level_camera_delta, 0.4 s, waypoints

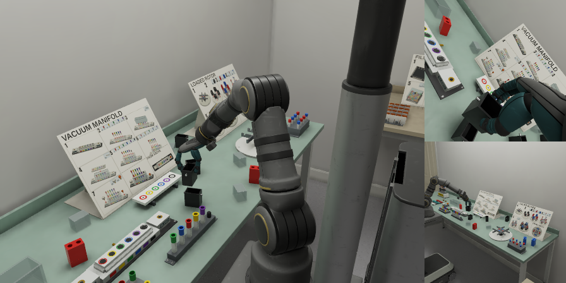R -81 569 984, 0 100 0, -96 0 29, 30, tips 13 17 104, 21 59 105, 6 60 105. Base. Camera 1523, -1 43 90, 100 1 0

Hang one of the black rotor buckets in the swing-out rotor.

R500500501499500501485t501510498i499495499m500496499 B514389492
